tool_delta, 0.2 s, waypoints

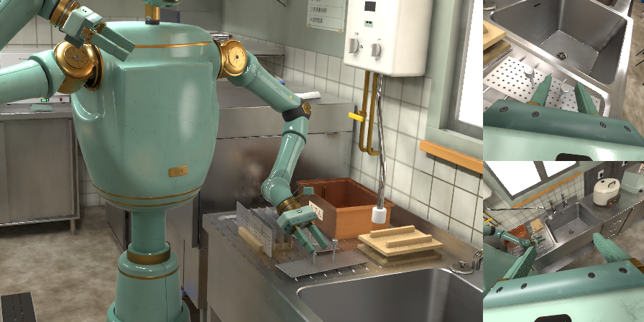R -231 138 1322, 86 51 6, 5 4 -100, 110. L 238 696 1666, 55 57 -60, -73 -2 -68, 46. Base. Camera 1656, 1 26 96, 100 -4 0

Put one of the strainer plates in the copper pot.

R500500500500500500500 L501500499500501500455 B500501500
